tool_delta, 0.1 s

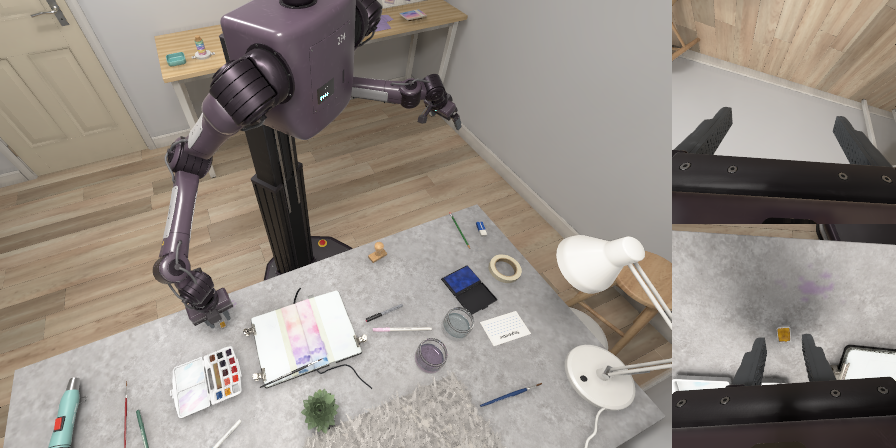R -359 980 401, 0 100 0, 86 0 51, 38. L 409 797 1117, 47 82 32, -61 4 79, 110. Base. Camera 1776, -1 79 61, 100 1 0

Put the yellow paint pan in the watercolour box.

R500500513500500500492 L500500500500500500500
